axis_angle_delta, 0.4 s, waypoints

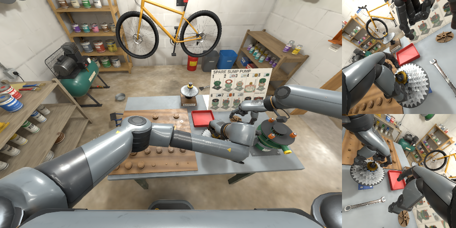R 504 -358 208, 0 -1 -100, 61 79 -1, 50, tips 16 1 124, 28 91 125, 6 44 75, -13 40 66. L 447 -233 154, 1 0 -100, -97 -23 0, 30, tips 17 -15 108, 27 -78 109, 6 -44 75, -13 -40 67. Base. Head 0 50. Camera 127 -1 706, 64 0 -77, 0 -100 0

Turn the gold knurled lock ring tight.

right position: 0.0 0.0 0.0; gripper: 5.0; thumb: 0.0 0.1 0.0; index: 0.0 0.0 0.0; middle: 0.0 0.0 0.0; ring: 0.0 0.0 0.0
left position: 0.0 0.0 -0.9; rotation: -0.05 -0.06 -1.00 0.2; gripper: 3.0; thumb: 0.0 0.0 0.0; index: 0.0 0.0 0.0; middle: 0.0 0.0 0.0; ring: 0.0 0.0 0.0
base: 0.0 0.0 0.0
head: -0.1 0.0
